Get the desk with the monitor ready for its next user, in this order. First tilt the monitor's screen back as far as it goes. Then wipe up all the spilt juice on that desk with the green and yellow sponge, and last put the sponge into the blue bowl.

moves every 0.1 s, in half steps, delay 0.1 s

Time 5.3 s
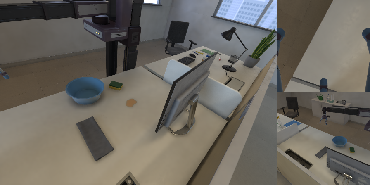C539 R333604378500600500568500427142t500418647i571541647m429541647e344543401

hold
R515500499496500500500
R538500500489498501500
R572498498480498501500
R604496499472496502500
R628492498468496502500
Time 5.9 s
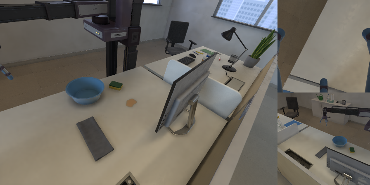C539 R342604378499600492569495428142t500418647i571541647m429541647e353543405

R641488498463496502500
R645482496461496501500
R647478496459494502500
R645474496461494501500
R646472498462494500500
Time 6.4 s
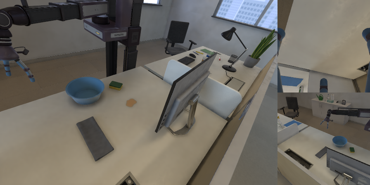C539 R370601376498594467571478433142t500418647i571541647m429541647e379543420

R645470496464494500500
R647470496467494496500
R647472496471494494500
R646474494475494490500
R644478495480492485500
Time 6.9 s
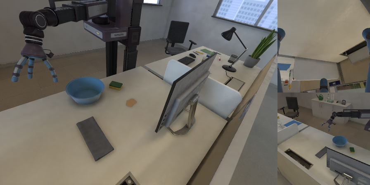C539 R398595375502585448573463442142t500418647i571541647m429541647e402543432

R644480495485490483500
R644482495490488478500
R646484494492486475500
R645486492497486470500
R645488492500484467500
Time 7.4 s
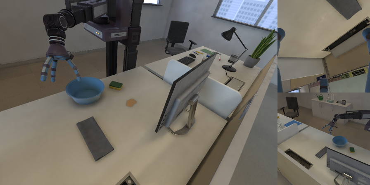C539 R427592373517580442571449451142t500418647i571541647m429541647e418543434

R642488491504482462500
R642486491509480460500
R638480491512478456500
R633476491514478455500
R626470490516478455500
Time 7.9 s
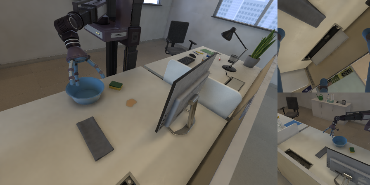C539 R456589372545574450561434456142t500418647i571541647m429541647e428543428

R622466490517478456500
R618462487519478457500
R615458484519478457500
R614454483522478458500
R610452480522476458500
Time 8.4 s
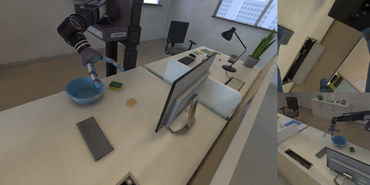C539 R480581370571563467547424455142t500418647i571541647m429541647e435543415

R607450477525476459500
R603448474526476461500
R600446472528476462500
R595446467530474465500
R586446463533474466500
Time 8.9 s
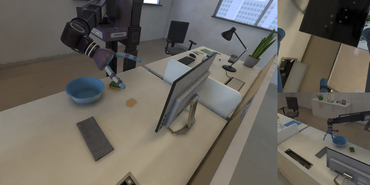C539 R501571366588546490535423447142t500418647i571541647m429541647e444543397

R580448459534474470500
R572448456536472474500
R561450452536472478500
R556450451536470478500
R553446450537472480500
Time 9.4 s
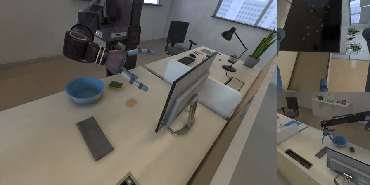C539 R515561358594530516533431435142t500418647i571541647m429541647e454543373

R552442451539472479500
R550440451537472480500
R543444457533476482500
R536452465526480485500
R524466477519486489500
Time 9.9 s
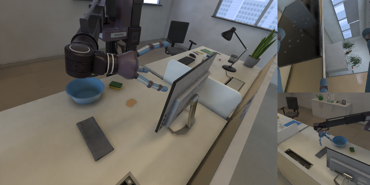C539 R525550349592512538537443426142t500418647i571541647m429541647e464543351

hold
R505490496
R502496499
hold
hold
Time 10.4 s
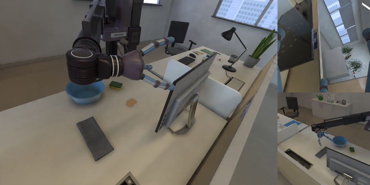C539 R526547348591508541538446425142t500418647i571541647m429541647e466543347

hold
R500504500
R498514501e498516501
R500530500e498530501
R500546500e498544501
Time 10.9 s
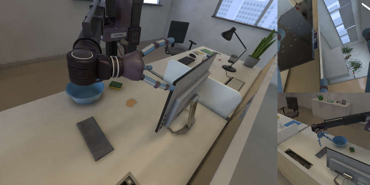C539 R526549348591507541538446425142t500418647i571541647m429541647e466544347

R500564500e501554502
R500574500e501560502
R500574500e501562502
R498570501e499562503
R498568501e499562503
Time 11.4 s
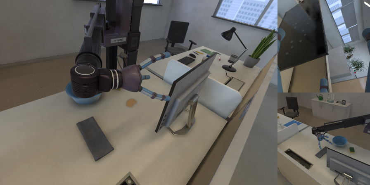C539 R526562348591509541539446426142t500418647i571541647m429541647e466556347

R498568501e498562501
R500566500e500562500
R500566500e500562500
R500566500e500562500
R500564500e500562500
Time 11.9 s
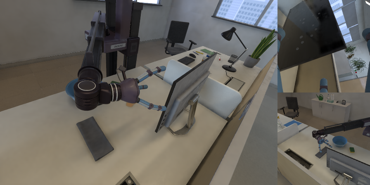C539 R526574348591509541539446426142t500418647i571541647m429541647e466569348

R500554500e498562501
R500538500e498546501
hold
hold
hold
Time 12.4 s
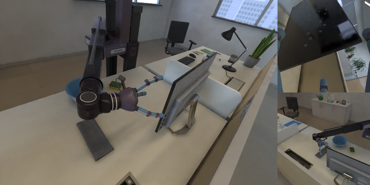C539 R526581348591507541538446425142t500418647i571541647m429541647e466577347

hold
R520506513498498501500
R539510526495496504500
R559516538495492507500
R568518545495492507500
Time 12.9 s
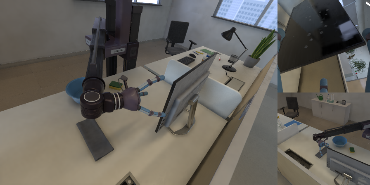C539 R531583351590509543540445427142t500418647i571541647m429541647e470577349

R566518544501492511500
R559514540508494512500
R539508530520498515500
R521500521529502515500
R506496513536504516500
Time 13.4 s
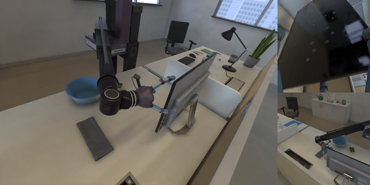C539 R541585358588513547547454425142t500418647i571541647m429541647e481577354

R500494509539504517500
R499494507539504517500
R499492507539504517500
R498492505536504516500
R500492504536504516500m501495502
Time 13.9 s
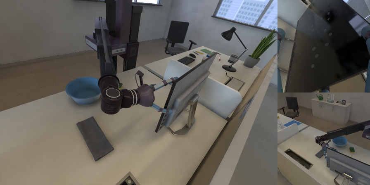C539 R541584359588511547548478415142t500418647i572534647m429550644e481577355

R504494503536504516500i501506499m500489503
R505494502537506517500i501510498m500484504
R506494499539506517500i501515498m500480505
R511494499540506518500i501520497m500477506
R515494495543508519500i501526496m499474506
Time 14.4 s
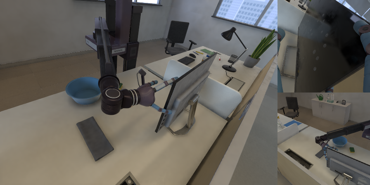C539 R542582358588509547548495412142t500418647i572518648m432558642e481577354

R521494492545510520500i502532495m499471506
R526494490550514520500i503538494m499468506
R531496487553514521500i505543492m498465506
R534496488555514522500i506546491m495463506
R537494489555512522500i508550489m491460505
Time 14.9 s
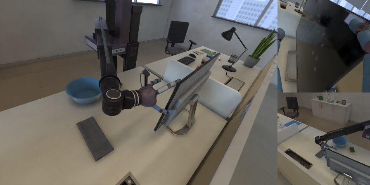C539 R544581355590507544543511410142t500418647i571513647m441559644e483577352

R538494491557512521500i508552487m487457504
R537492493556512520500i508554485m483455503
R535492499553510517500i507556483m480453502
R532490502550508516500i507558481m477452500
R529490506547508515500i508558480m476451500
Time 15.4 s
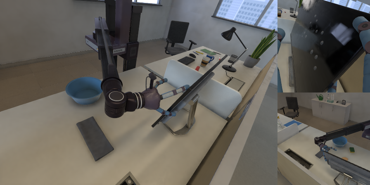C539 R548581351592506540536529412142t500418647i581522645m443559645e485577351

R528490507m478452500
R523496507531504509500m477453499
R518498509521502507500i496545486m477453499
R511500508516502506500i492542488m477454498
R509502505512502506500i490540490
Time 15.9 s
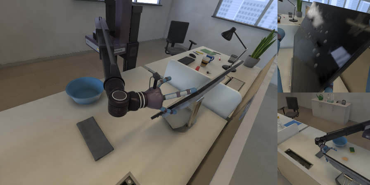C539 R551579352592504538535533412142t500418647i589535640m431542647e487577352

R504504500509500505500i489537492m487470496
R497506499507500505500i487531494m493478496
R495508498505500506500i483521498m498483498
R491508500503502505500i480513502m499488499
R494508501496500502500i478505507m502492501
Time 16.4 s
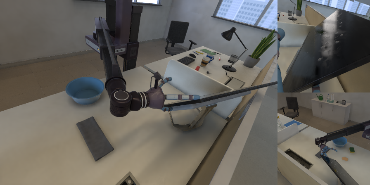C539 R551580352592505538535529411142t500418647i579568633m417522643e487577352

R496506502488498499500i480498509m505495503
R498508501477496493500i481495509m506498503
R499510503464496491500i485493508m506501503
R500510504456496488500i490493506m505510502
R499510503454494487500i501488504m505516501
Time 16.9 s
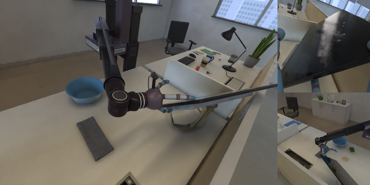C539 R550582352592508538537511408142t500418647i558559645m424522647e486577353

R496512500451494486500i505489502m503515500
R486512494454496487500i506491501m502510499
R458510478459500489500i506494500m502507500
R433508463470506492500i506497499m502505500
R425506454480510496500i505498499m501503500
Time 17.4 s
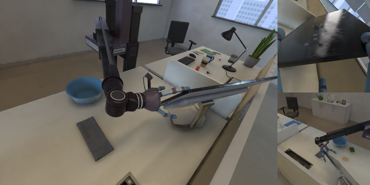C539 R545584350592511537538481410142t500418647i567543648m429540647e482577351

R430504456490510498500i505498499
R452502470495508498500i504498499
Ri502498500
hold
hold
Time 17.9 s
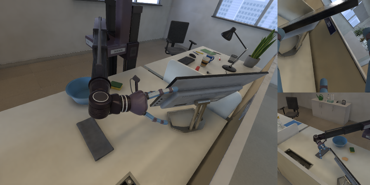C539 R536584344594512532534475409142t500418647i572540647m429541647e473577349

hold
Ri499501500
hold
hold
hold
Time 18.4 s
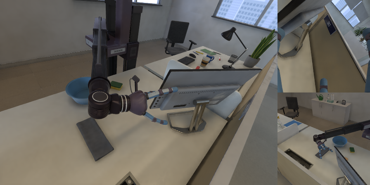C539 R536584344594512532534476409142t500418647i571541647m429541647e473577349

hold
hold
R487506520499506503500
R474512542495512504500
R453518576490522507500
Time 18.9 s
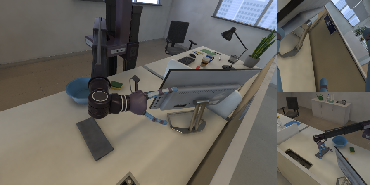C539 R535585346595513529532475408142t500418647i571541647m429541647e471577352

R441522604486528509500
R441524626485536510500
R451520637484538508500
R476516634483536506500
R506512622485532505500
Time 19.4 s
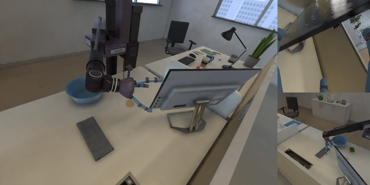C539 R525589368598520506513467406142t500418647i571541647m429541647e460577389

R544508590488522503500
R573506558493512503500
R589506532
R593506517497502504500
R577506507
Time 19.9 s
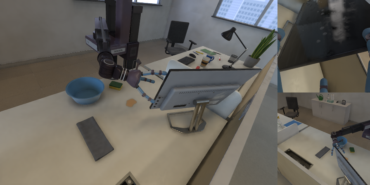C539 R538591380597522496505462407142t500418647i571541647m429541647e471577407

R559506498499500503500
R532510484500498504500
R516510477500498504500
R499510471500494504500
R493510472500492504500
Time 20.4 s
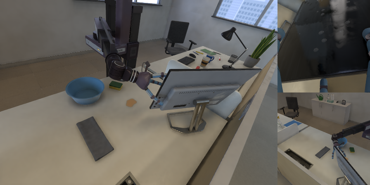C539 R545592378597525497507462408142t500418647i572540647m429541647e478577404

R491508471500490504500
R491508471502490504500
R491506471501490502500i496503501
R491504471503490501500i494504501
R491504471503488501500i492504502
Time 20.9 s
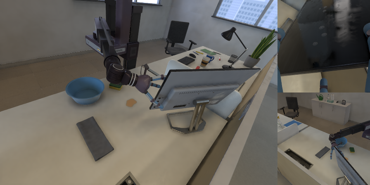C539 R544593374596527504514461409142t500418647i577536645m429541647e477577395

R491502473503488501500i492505502
R491502473503488501500i492505502
R493502472503488501500i491506502
R493504472503488501500i491506501
R493504472503488501500i491507501
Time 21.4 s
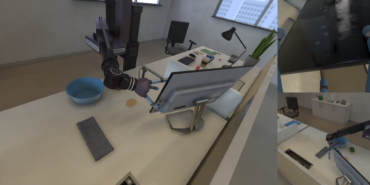C539 R542594369595528512523461411142t500418647i573538646m429541647e477577386

R493504472503488501500i491508501
R496502473503488501500
R496502473503488501500i493506501
R496502473503488501500
R497502475503488501500i496504501
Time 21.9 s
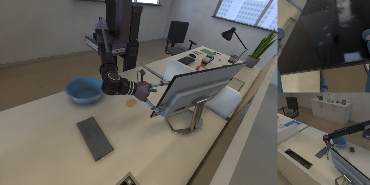C539 R541594365594528521531461413142t500418647i569542647m429541647e477577376

R498502472503490501500i496504500
R498502472503490501500
R498502472503490501500i495507500
R498502472503490501500i496507500
R499502474503490501500
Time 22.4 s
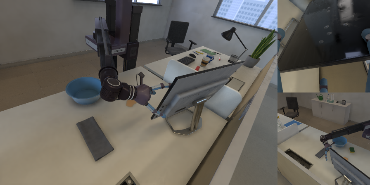C539 R541594361592529528538461416142t500418647i569542647m429541647e478577368

R499502474503490501500i497505500
R499500476503490501500i498504500
R499494485506490499500
R498486496511492495500
R498476510516494492500i497507499
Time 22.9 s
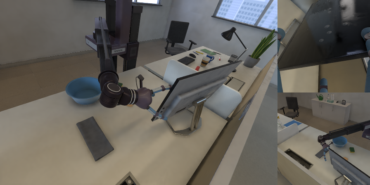C539 R541594358589528535544462419142t500418647i569539648m429541647e479577361

R500468522520494490500i498508498
R501466529520494490500i500507498
R501466529517494489500i502505498
R500476522512496492500i503499500
Ri503496500
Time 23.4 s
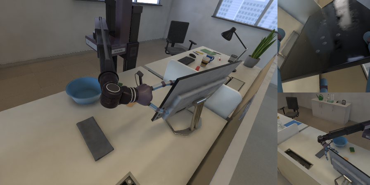C539 R541588363589518541545468416142t500418647i569547646m429541647e479577362

R501492506504498498500i502495501
hold
R500498500
Ri500499500
R500500500
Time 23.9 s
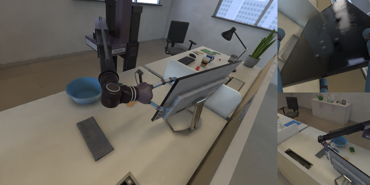C539 R541587363589517542545469416142t500418647i571542647m429541647e480577362

R506506499494504501500
R515512499489508501500
R523516498483512502500
R527516496483514502500
R524516490484512503500
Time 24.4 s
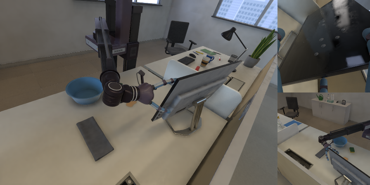C539 R544589363591520536541464417142t500418647i571541647m429541647e481577365

R519516484488508503500
R509514478494502505500
R502512472495498504500
R496510469498494505500
R493510468498492505500
